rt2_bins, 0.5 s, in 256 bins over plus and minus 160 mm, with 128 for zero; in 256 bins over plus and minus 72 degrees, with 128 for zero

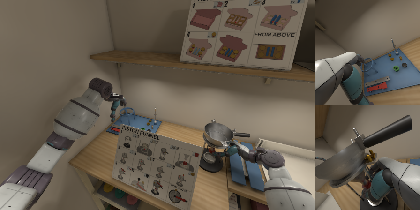R 647 -268 95, -4 88 -47, 100 4 0, 31, tips 22 33 153, 31 86 155, 5 84 154. L 780 331 228, 0 7 -100, -100 3 1, 119, tips 22 30 142, 30 -146 143, 5 -146 144. Base. Camera 139 9 696, 85 9 -52, 10 -99 0

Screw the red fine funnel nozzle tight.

0 127 129 128 128 128 125 172 128 125 128 128 130 127 128 131 128 128 128 128 128 128 128 0 128 128 128 128 128 128 128 128 128 128 128 128
